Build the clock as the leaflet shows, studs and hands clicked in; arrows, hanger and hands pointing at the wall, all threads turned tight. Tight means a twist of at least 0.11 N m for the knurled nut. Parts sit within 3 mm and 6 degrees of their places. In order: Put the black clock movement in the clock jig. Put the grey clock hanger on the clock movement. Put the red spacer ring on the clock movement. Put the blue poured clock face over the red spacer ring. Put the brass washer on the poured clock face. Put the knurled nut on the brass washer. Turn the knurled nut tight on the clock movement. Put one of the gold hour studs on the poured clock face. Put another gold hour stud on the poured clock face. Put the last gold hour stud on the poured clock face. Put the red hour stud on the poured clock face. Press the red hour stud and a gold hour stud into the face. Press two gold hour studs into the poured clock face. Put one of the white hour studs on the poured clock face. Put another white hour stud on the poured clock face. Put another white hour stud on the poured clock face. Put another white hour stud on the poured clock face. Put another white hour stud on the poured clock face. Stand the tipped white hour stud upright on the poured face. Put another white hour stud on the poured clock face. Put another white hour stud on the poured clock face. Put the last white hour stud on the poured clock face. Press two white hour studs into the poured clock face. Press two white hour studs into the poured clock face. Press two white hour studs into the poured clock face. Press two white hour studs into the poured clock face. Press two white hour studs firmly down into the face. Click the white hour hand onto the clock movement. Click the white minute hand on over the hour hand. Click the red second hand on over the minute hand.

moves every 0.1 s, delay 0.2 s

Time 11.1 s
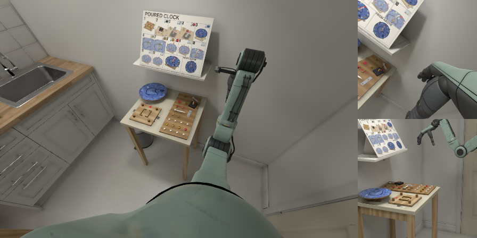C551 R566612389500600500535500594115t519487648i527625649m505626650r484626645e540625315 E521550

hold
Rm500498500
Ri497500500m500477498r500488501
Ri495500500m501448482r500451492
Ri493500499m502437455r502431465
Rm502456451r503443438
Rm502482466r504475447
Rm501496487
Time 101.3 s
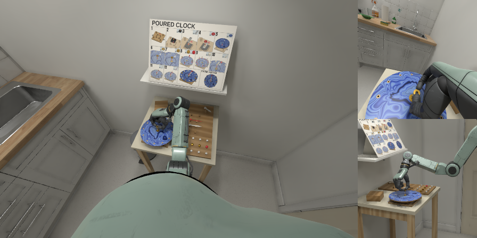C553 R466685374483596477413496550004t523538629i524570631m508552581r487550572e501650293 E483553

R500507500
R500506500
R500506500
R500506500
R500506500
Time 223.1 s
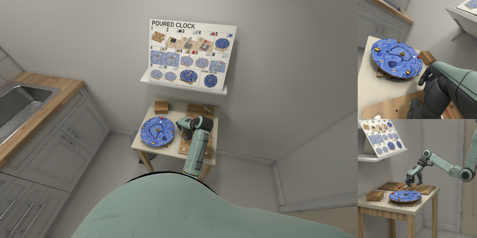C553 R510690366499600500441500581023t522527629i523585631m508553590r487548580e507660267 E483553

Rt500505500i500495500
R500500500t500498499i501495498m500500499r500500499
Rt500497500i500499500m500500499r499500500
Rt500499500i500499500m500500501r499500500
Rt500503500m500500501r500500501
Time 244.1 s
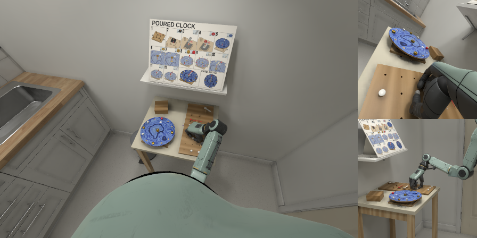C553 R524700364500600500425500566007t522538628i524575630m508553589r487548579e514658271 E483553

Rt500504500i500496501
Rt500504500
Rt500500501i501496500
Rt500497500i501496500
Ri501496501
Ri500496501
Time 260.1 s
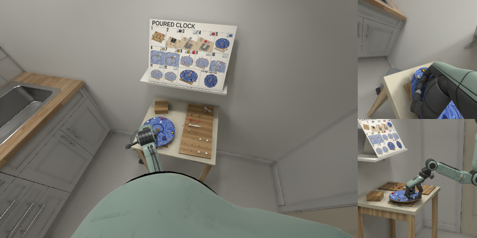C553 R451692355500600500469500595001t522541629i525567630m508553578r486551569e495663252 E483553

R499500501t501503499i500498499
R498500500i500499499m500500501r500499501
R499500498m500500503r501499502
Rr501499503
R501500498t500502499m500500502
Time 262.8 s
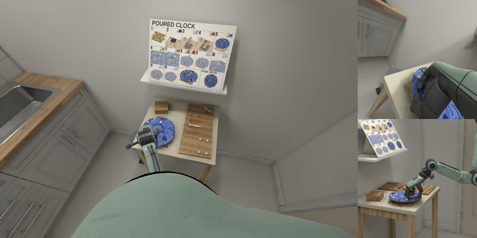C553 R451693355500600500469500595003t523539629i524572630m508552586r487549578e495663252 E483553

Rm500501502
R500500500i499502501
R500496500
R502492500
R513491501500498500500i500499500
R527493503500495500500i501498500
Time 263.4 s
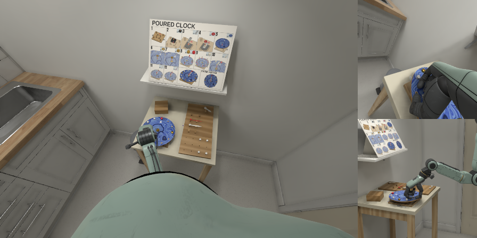C553 R451692355500600500469500595008t523538629i523577631m508552590r487548579e495663252 E483553

R541494503500493500500
R551493504500491500500
R554494504500491500500
R554495504499491500500
R556497504499490499500
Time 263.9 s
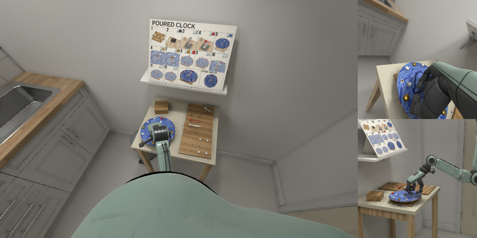C553 R468688357500600500459499591007t523538629i524575631m508552590r487548579e498663252 E483553

R558498505500490499500
R559501505500490499500
R560502505499489499500
R560505505499489499500
R559508505500490499500
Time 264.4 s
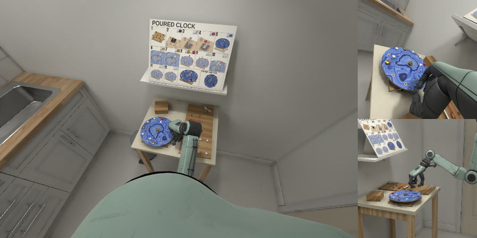C553 R499686359500600501443499582007t523538629i524575631m508552590r487548579e503662259 E483553

R555511504500491499500
R550511503499492499500
R538509503499494499500
R524506503500496499500
R511503501500498499500
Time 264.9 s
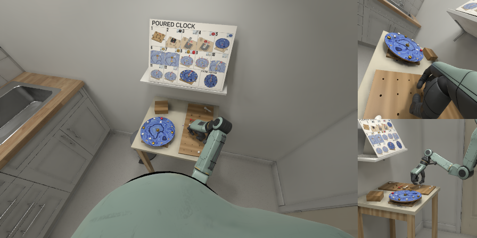C553 R530691362500600500428500570007t523538629i524575631m508552590r487548579e516657272 E483553

hold
hold
R500500500
R500500500500500500500i499501500
R499506499
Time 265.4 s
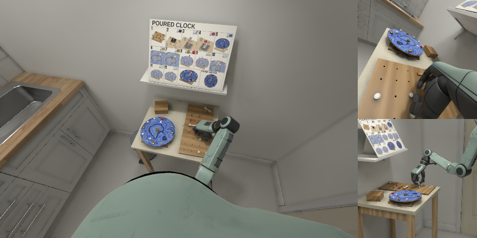C553 R537693363500600500426500567007t523538629i524575631m508552590r487548579e519656275 E483553

R498514497t500499500
R498518496
R499516498
R500509499
R500503500
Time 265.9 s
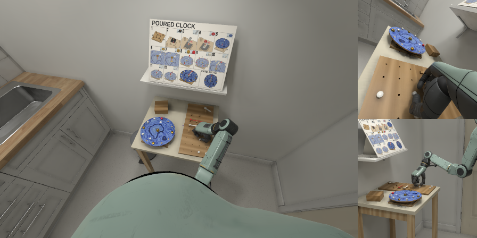C553 R536698362500600500426500567008t523537629i523576631m508552590r487548579e518657273 E483553

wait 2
Rt500502500i501497500
Rt500505500i501495500
hold
Ri500495500
Rt500497500i500495500
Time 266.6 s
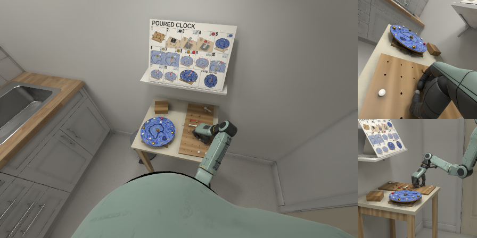C553 R536700362500600500426500567005t523539629i524573630m508552590r487548579e518657273 E483553

Ri500495500
Rt500501499i500500499m500500499
Rt500506498i500500499m500500496r500500497
R500499500r500500496
R500494500i500498499m500500496
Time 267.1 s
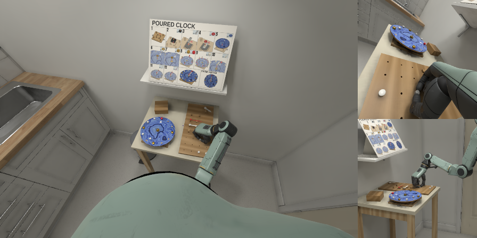C553 R536700362500600500426500567002t522539629i525568630m508552589r487548579e518657273 E483553

R496490500i501497499m500500496r500500496
R485487498m500500496
R471485495m500500496r500500497
R455483493i500497499m500500496r500501497
R445483491
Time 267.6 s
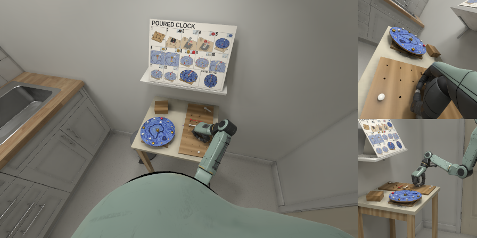C553 R533696361500600500426500567000t522541628i525569630m508553583r487548573e517657272 E483553

R440488490
R439494490t501503499m500501499r499502499
R438498490
R440500490
R443500491
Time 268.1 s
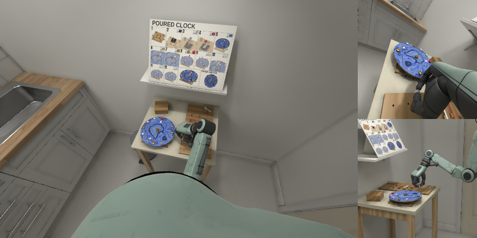C553 R504689356501600500426501567000t522541628i524569630m508553579r487550570e506661263 E483553

R451500492
R466500495
R480500497
R492501499
hold
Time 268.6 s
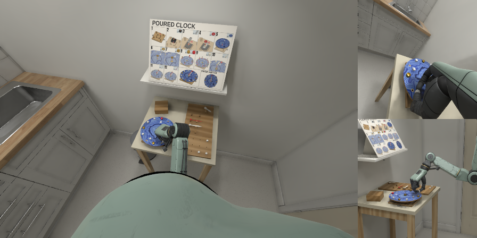C553 R477689351501600500426501567001t522541628i524569630m508554578r486551570e500663255 E483553

R500500500
hold
R500501500
R501505500
R502508500
R502508500
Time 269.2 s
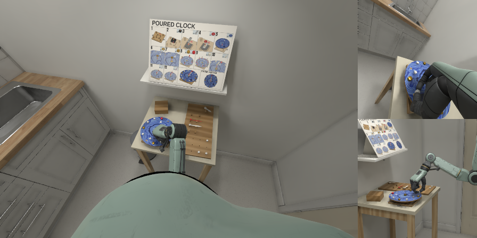C553 R474689351500600500426500567001t522541628i524569630m508554578r486551570e500663254 E483553

R501506500
R500504500
hold
hold
R500501501
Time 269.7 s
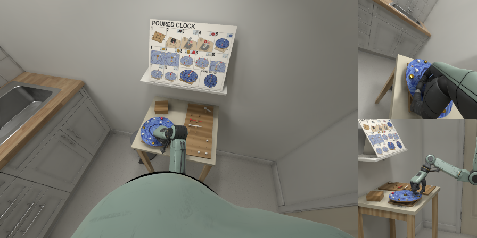C553 R475692351500600500426500567000t523542628i525569630m508554578r486551570e499663253 E483553

R500500501
hold
R499501500
R499501499
hold
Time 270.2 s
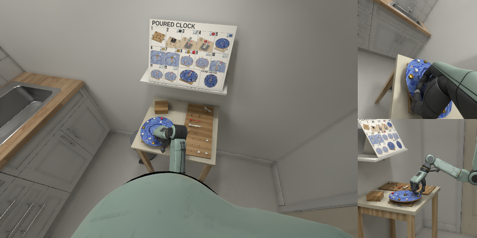C553 R475692351500600500426500567000t523542628i524569630m508554578r486551570e500663254 E483553

R500501499
R501501499
hold
R501501500
hold
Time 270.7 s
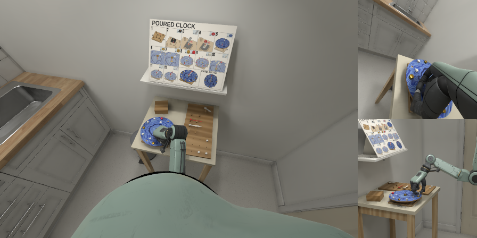C553 R475692351500600500426500567000t523542628i524569630m508554578r486551570e500663253 E483553

R501502501i501496498r500500499
hold
R500501501
R499501500
R499502499
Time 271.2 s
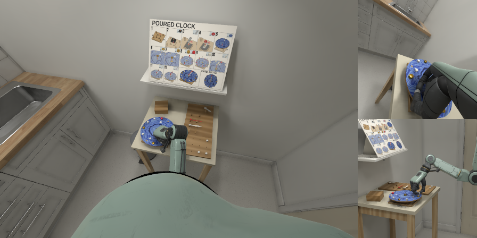C553 R475692351500600500426500567000t523542628i525568630m508554578r486551569e500663253 E483553

hold
R500503500
R500503500
hold
hold
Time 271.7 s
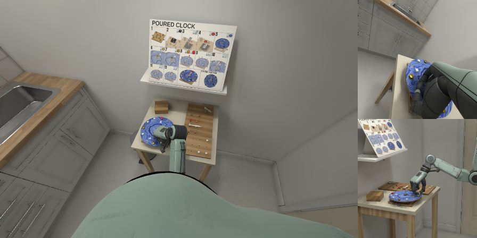C553 R475692351500600500426500567000t523542628i525568630m508554578r486551569e499663253 E483553

R500500500
R500498500
R500498500
R499499500
R499501500
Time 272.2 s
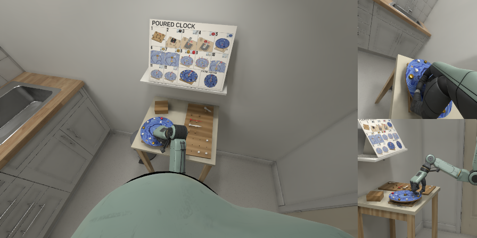C553 R475691351500600500426500567001t523541628i525568630m508554578r486551569e500663253 E483553

R500502500
R500503500
R500503500
hold
hold
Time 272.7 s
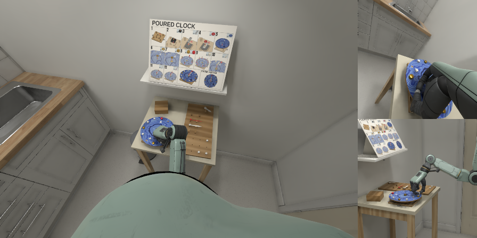C553 R475692351500600500426500567001t523541628i525568630m508554578r486551569e500663253 E483553

Rt500502500i500497499
Rt500501500i500499500
Rt500500499i500501500
Rt500499500
Rt500499500i500501500
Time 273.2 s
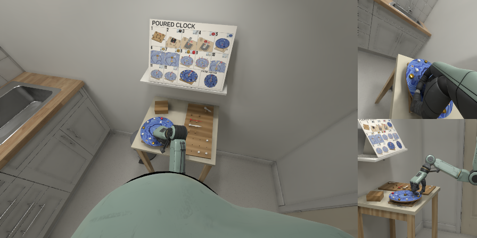C553 R475692351500600500426500567001t522541629i524568630m508554578r486551569e500663253 E483553

Rt500499500i500501500
Rt500497500i500503500
hold
Ri499503500m500499503r500499503
Rt500501500m500499506r500499506
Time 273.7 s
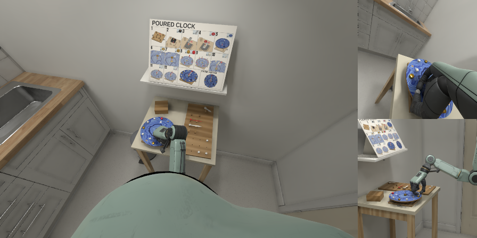C553 R475692351500600500426500567004t522539628i525571630m508554578r486551569e499663253 E483553

R500499500t500501500m500500507r501498507
R500495500m500500506
R499491501500501500500i500501500m500500503r500499503
R497490503497506503500m500500503r500500503
R493491506493512506500
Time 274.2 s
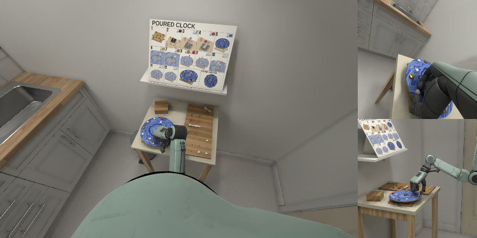C553 R475692351500600500426500567006t522538629i524574630m508553586r487549576e499663253 E483553

R489493509489518509500m500500502r500500502
R487494511487522512500
R487496511487524514500m500500501
R487500510488525515500
R487501509490524516500
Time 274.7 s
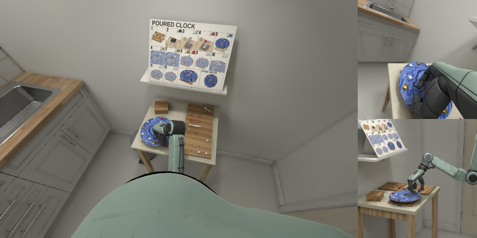C553 R469687354482597485449504586006t522538629i524575630m508552589r487548580e499662260 E483553

R488501507493522515500
R492501505496516511500
R495501503497510507500
R498500501499505503500
hold
